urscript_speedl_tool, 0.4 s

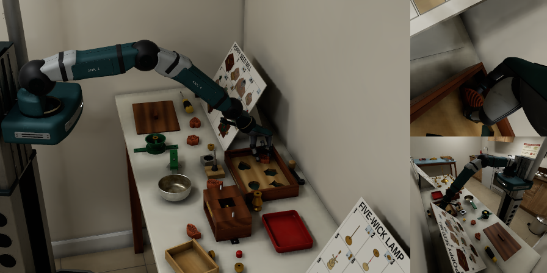R 201 1213 1895, 12 96 -24, 87 1 49, 17, tips 15 24 124, 15 68 125, 6 44 63. Base. Camera 1245, 0 51 86, 100 1 0

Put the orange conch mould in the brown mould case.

speedl(in_tool([0.000, -0.001, 0.000, 0.00, 0.00, 0.00]), a=5)
rq_move(196)
set_thumb([-0.002, -0.023, 0.003])
set_index([-0.003, 0.021, 0.003])
set_middle([0.000, 0.000, 0.000])
set_base([0.000, 0.000, 0.000])
